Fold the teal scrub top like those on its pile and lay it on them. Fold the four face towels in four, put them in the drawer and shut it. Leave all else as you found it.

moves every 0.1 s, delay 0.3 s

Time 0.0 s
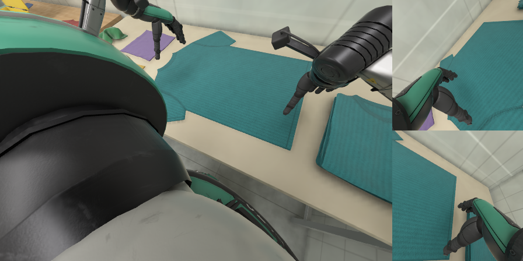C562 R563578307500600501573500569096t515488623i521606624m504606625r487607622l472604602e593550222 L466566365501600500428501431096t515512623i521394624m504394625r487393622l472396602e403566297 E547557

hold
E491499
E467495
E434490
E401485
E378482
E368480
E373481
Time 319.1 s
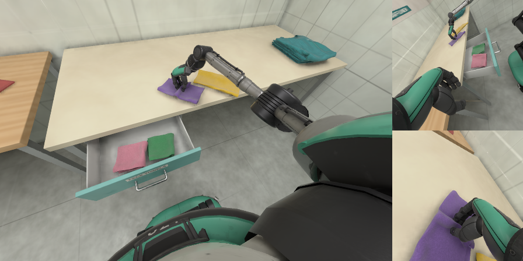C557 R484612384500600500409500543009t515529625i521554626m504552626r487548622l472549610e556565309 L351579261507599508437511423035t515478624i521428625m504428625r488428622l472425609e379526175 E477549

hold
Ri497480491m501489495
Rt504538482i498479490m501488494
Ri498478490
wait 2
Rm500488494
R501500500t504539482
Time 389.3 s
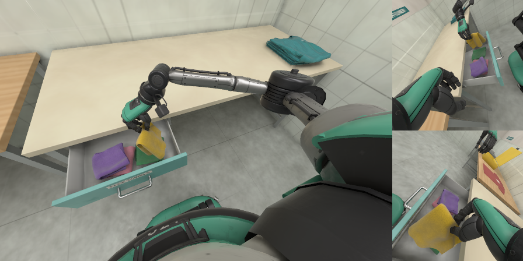C557 R455599314500600501404500471006t516530625i522551626m508551627r487548622l472549609e560553312 L351579261507599508437510423035t515478624i521428625m504428625r488428622l472425609e378526175 E477549

R508478505500503500500e508487501
R507479505500503500500
R506482503
R504490502
R502497501500501499500
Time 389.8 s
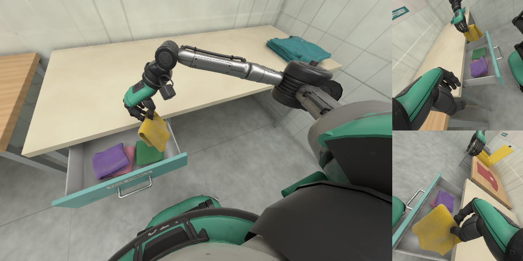C557 R460587317500600501403500477006t515530625i522551626m509551627r487548622l472549609e565548313 L351580261507599508437510423035t515478624i521428625m504428625r488428622l472425609e378526175 E477549

hold
hold
hold
hold
hold
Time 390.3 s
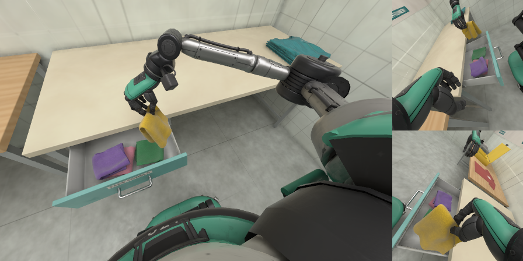C557 R461584317500600501402500478006t515530625i522551626m509551627r487549622l472549609e566547313 L351580261507599508437510423035t515478624i521428625m504428625r488428622l472425609e378526175 E477549

hold
hold
hold
hold
hold
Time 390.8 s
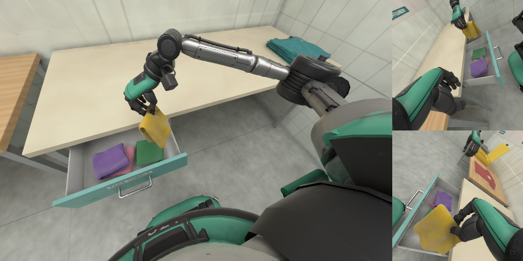C557 R461584317500600501402500478006t515530625i522551626m509551627r487549622l472549609e566547313 L351580261507599508437510423035t515478624i521428625m504428625r488428622l472425609e378526175 E477549

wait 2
R499495507499501502500
R499490513499501503500
R499487517499502504500
R498485519499502505500
R498484521499502505500
R498484522499503505500
R498488525499503506500
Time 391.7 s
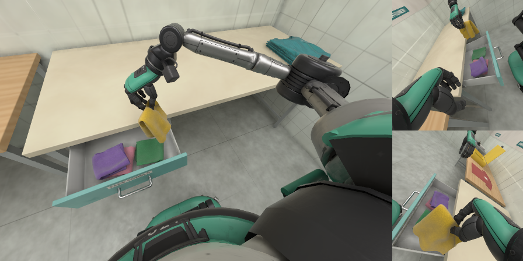C557 R461580323495600499402495480006t515530625i522551626m509551627r487549622l472549609e566546313 L351580261507599508437510423035t515478624i521428625m504428625r488428622l472425609e378526175 E477549

R499493529499503508500
R500497531499504509500
R500500533499505509500
R500501533499504509500e499505500
R499501533499504509500
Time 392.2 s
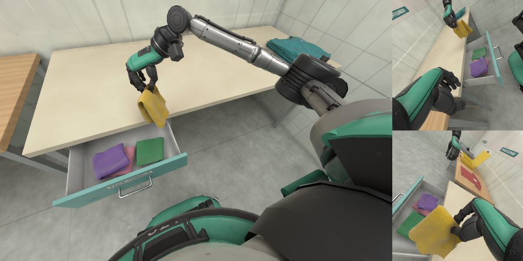C557 R459574337483599498403483485006t515530625i522551626m509551627r487549622l472549609e566548313 L351580261507599508437510423035t515478624i521428625m504428625r488428622l472425609e378526175 E477549

R499500532500504509500
R499501531500504509500t505540482
R500504529499504509500
R500505527499502509500
R501508523500501509500
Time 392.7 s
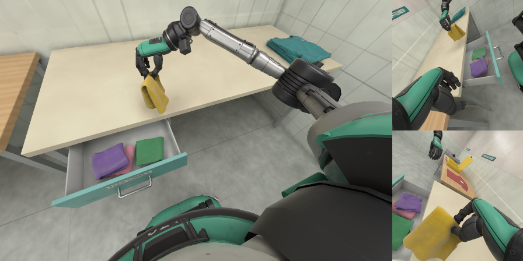C557 R458574354467594498406467493006t514531625i522551626m509552627r487550623l472549609e563551313 L351579261507599508437510423035t515478624i521428625m504428625r488428622l472425609e379526174 E477549

R500509521500501509500
R500509519500501508500
R500508515500500506500
R500505508500500504500
R500501503
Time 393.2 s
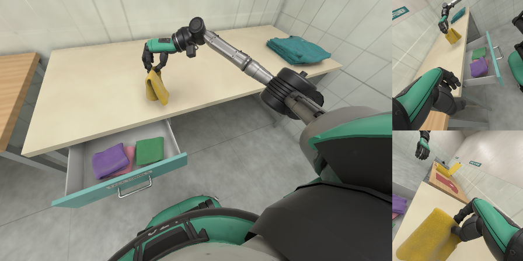C557 R458578369451587498413451496005t514532625i522551626m509552628r487550623l472549609e557556312 L351579261507599508437510423035t515478624i521428625m504428625r488428622l472425609e379526175 E477549

hold
hold
hold
hold
hold
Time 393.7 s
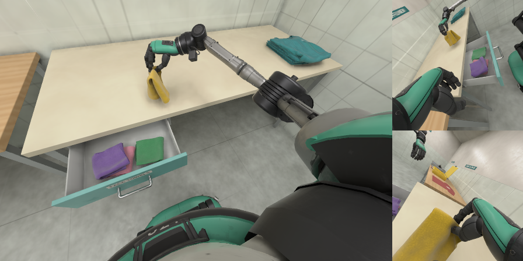C557 R458579371448585498415448496005t514532625i522551626m509552628r487550623l472549609e555558312 L351579261507599508437510423035t515478624i521428625m504428625r488428622l472425609e379526175 E477549

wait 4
R501504500
R501509500
R500513500
R500514500
R503515500e500503498
R505516500e502503498
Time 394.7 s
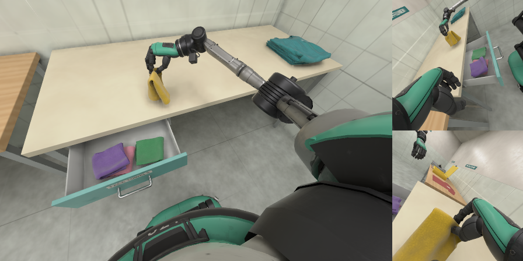C557 R458583371448585498415448496005t514532625i522551626m509552628r487550623l472549609e554559311 L351579261507599508437510423035t515478624i521428625m504428625r488428622l472425609e379526175 E477549

R505516500
R505516500
R504512500
R504510500
R502506500
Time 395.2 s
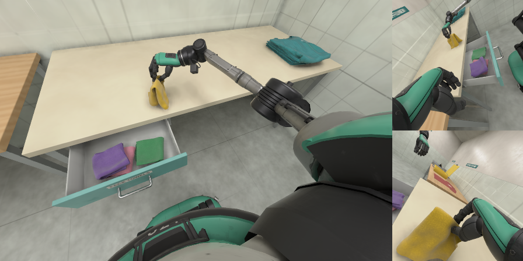C557 R460591371448585498415448496005t514532625i522551626m509552628r487550623l472549609e555562310 L351579261507599508437510423035t515478624i521428625m504428625r488428622l472425609e378526175 E477549

hold
hold
hold
R505504500500500498500
R509508500500500496500
R509511500500500495500
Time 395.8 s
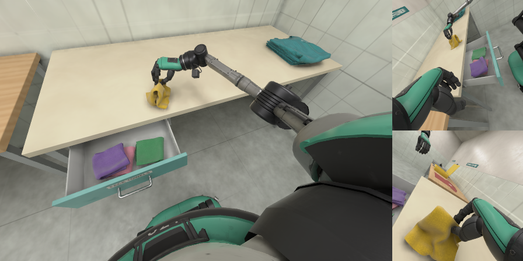C557 R461594371448585498415448496005t514532625i522551626m509552628r487550623l472549609e555563309 L351579261507599508437510423035t515478624i521428625m504428625r488428622l472425609e378526175 E477549

R506511500500500494500
R502511500500500493500
R500510500501500492500
R499510499501500491500
R499508500501500492500
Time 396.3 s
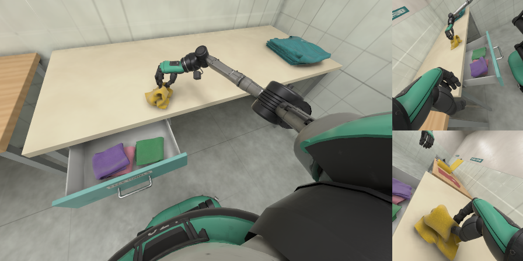C557 R464600371457590498410457496005t514532625i522551626m509552628r487550623l472549609e555562310 L351579261507599508437510423035t515478624i521428625m504428625r488428622l472425609e378526175 E477549

R499507500500500493500
R500507500500500494500
hold
hold
hold
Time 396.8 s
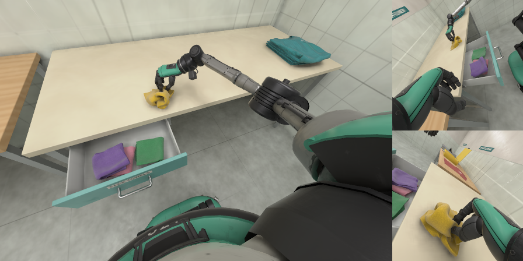C557 R464605371470595499405470496005t514531625i522550626m509551627r487550622l472549609e552560311 L351579261507599508437510423035t515478624i521428625m504428625r488428622l472425609e379526175 E477549

Rt505536484i497482491m496488493r500500499l500502500
Rt503518493i499500499m496500497r500510501l498510501
Rt502497499i499516500m496517498r499521500l499521501
Rt502487500i499521500m499520499r500522499l500522500
R500500500t502484500i499519498m499517498r501515499l501514499
Rt501489500i500511499m500510499l501508499
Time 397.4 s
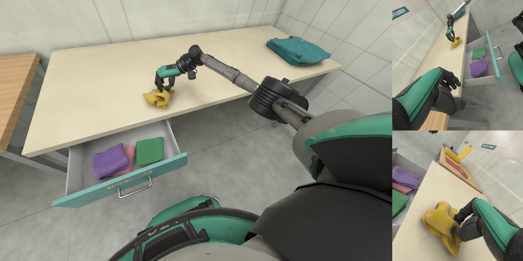C557 R465605371470595499405470496008t513532624i522555626m505555627r487556623l471556610e552560311 L351579261507599508437510423035t515478624i521428625m504428625r488428622l472425609e378526175 E477549

Rt500497500i500503500m500503500
hold
hold
Rt500501500i500499500
hold
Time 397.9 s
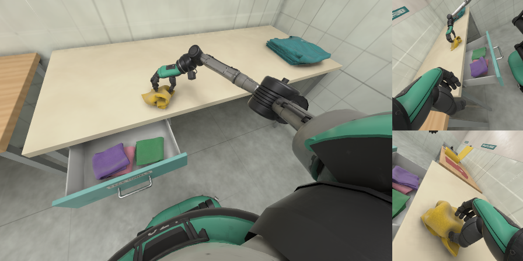C557 R464605371470595499405470496041t515519624i521574626m504575625r488575622l472577609e552560311 L351579261507599508437510423035t515478624i521428625m504428625r488428622l472425609e378526175 E477549

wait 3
R500495500
R501488501
R502481502
R503477501500501500500
R506475502500504500500e514489503
R510476504500507500500e520489502
R513479504500509500500
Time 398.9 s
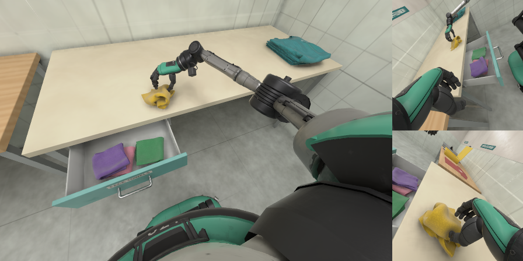C557 R465600372470595499405470496040t515519624i521574626m504575625r488575622l472577609e554558312 L351579261507599508437510423035t515478624i521428625m504428625r488428622l472425609e378526175 E477549

R514484505500511500500
R515488506500511500500
R516491505500512500500
R516492505500512500500
R516494506500512500500
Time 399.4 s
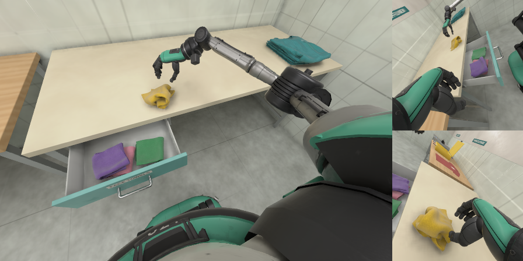C557 R471589374471596504405471511040t515519624i521574626m504575625r488575622l472577609e565553311 L351579261507599508437510423035t515478624i521428625m504428625r488428622l472425609e378526175 E477549

R516496506500511500500
R515498505500510500500
R511499503500508500500
hold
hold
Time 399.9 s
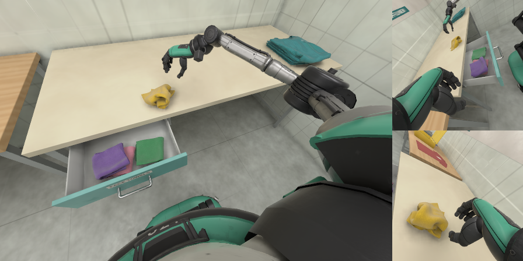C557 R481585378473596511410471533040t515519624i521574626m504575625r488575622l472577609e575551309 L351579261507599508437510423035t515478624i521428625m504428625r488428622l472425609e378526175 E477549

hold
L506500510500498500500r500502500l500503500
L513500519500497500500t501493499i500503500m500502500
L517499525500496500500t500498500i500501500
L518499527500495500500t500495500i500502500
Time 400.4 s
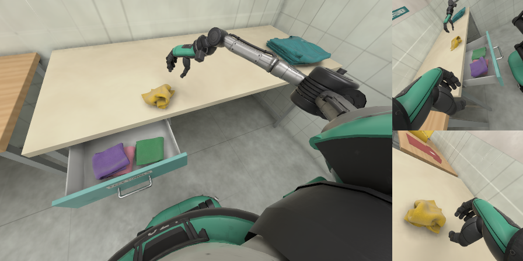C557 R482585378473596512411471536040t515519624i521574626m504575625r488575622l472577609e577551309 L352579263507599508438510423035t515478624i521428625m504428625r488428622l472426609e378527175 E477549

L519500528500495500500t501487497i500507499m500504499
L520500529500494500500t500499500i500501500m500501500
L522500531500494501500t499506501
L523500533501494501500
L525501534501493500500t500504501
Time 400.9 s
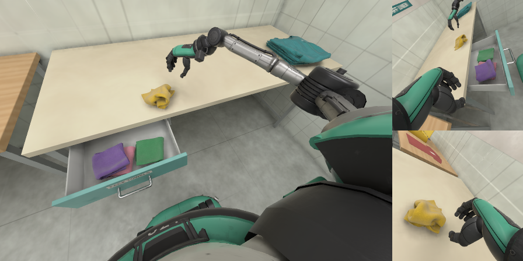C557 R482585378473596512411471536040t515519624i521574626m504575625r488575622l472577609e577550308 L360579276506599508444510418020t516467623i521433625m504431625r488430622l472428609e377532180 E477549

L525501535500493500500
L526501536500493501500
L527501536501492501500
L529501536501492500500
L529501537500492500500
